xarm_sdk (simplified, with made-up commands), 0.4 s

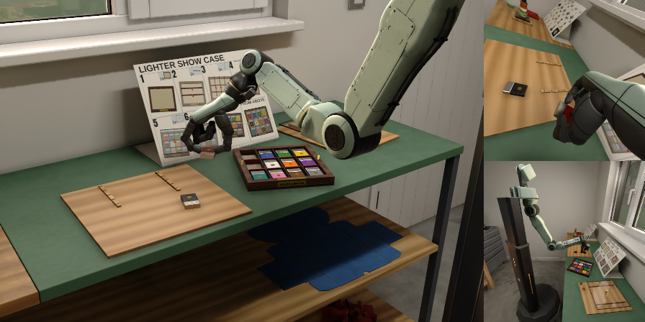R 528 -334 81, 0 13 -99, 100 1 0, 18, tips 22 30 129, 23 81 131, 8 53 76, -14 51 68. Base. Camera 339 965 629, 7 -91 -40, -100 -8 1
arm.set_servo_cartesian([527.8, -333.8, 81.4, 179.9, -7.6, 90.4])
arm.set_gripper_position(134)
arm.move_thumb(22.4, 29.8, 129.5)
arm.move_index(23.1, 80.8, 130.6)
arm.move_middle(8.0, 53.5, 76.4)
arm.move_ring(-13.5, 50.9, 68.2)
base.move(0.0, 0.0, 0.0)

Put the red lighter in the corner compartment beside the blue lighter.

arm.set_servo_cartesian([505.9, -368.1, 87.0, 180.1, -10.6, 52.9])
arm.set_gripper_position(23)
arm.move_thumb(23.4, 47.9, 121.8)
arm.move_index(26.2, 63.2, 122.4)
arm.move_middle(8.0, 54.3, 75.5)
arm.move_ring(-13.5, 51.8, 67.3)
base.move(0.1, 0.1, 0.0)
